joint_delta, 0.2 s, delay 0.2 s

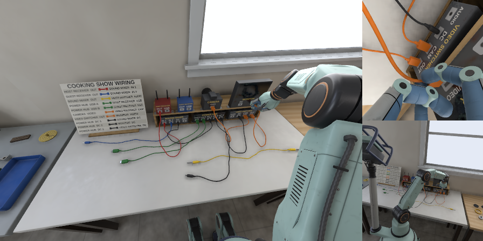R joints 36 28 77 26 49 -49, 553 -327 129, 40 -1 -92, 92 0 40, 14, tips 0 28 101, 8 2 131, -9 2 131. Torso joints 164. Base. Head -8 45. Camera 61 199 596, 70 -10 -71, -14 -99 0

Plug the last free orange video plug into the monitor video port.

R514488548608442404486t500500500i492499495m508499495 E500500
